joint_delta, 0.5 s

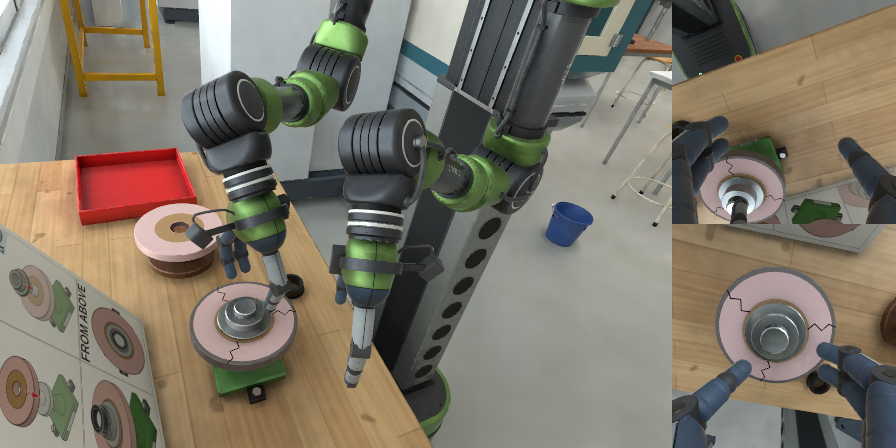R joints -43 29 76 35 -85 121, 465 227 140, -1 -1 -100, 27 -96 1, 62, tips 0 -40 145, 12 39 146, -12 39 147. L joints 14 -13 130 -30 -90 -137, 378 353 152, -1 0 -100, 43 90 0, 104, tips 0 61 146, 12 -60 147, -12 -60 147. Torso joints 743. Base. Camera 603 631 577, -43 -68 -60, -89 43 15

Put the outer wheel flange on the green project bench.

R500527447497534495501t500500500i500500500m500500500 L500500500500500500501t500500500i500500500m500500500 B500500500
